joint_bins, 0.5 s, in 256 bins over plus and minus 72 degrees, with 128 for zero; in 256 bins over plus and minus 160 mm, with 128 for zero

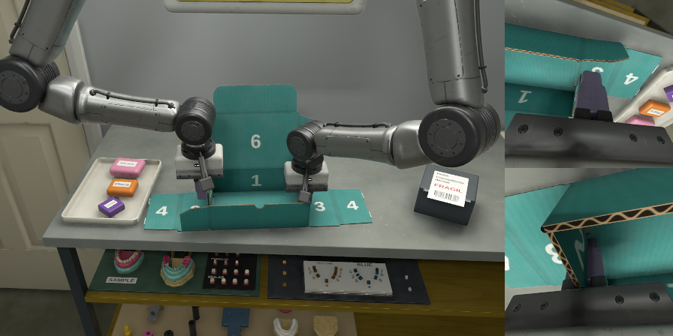R joints -27 17 -44 101 -8 -70 43, 84 -96 16, 1 0 -100, -10 99 0, 3. L joints -7 39 -89 121 -9 -82 96, 6 130 104, 4 0 -100, -10 100 0, 0. Torso joints 722. Base. Camera -780 -22 704, 82 5 -57, 5 -100 0

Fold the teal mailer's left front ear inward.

128 128 128 128 128 128 128 0 126 129 126 106 126 151 134 0 128 128 128 128
